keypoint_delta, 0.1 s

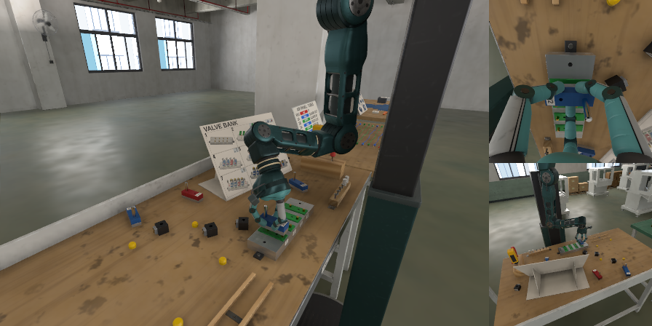R 76 416 579, 3 100 2, -44 0 90, 30, tips 0 -20 150, 16 9 151, -28 16 152. Base. Camera 493, 0 38 93, 100 -1 0

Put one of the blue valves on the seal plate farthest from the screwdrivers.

R500505501494500513507500486t500504499i492495496m514492495 B500500500
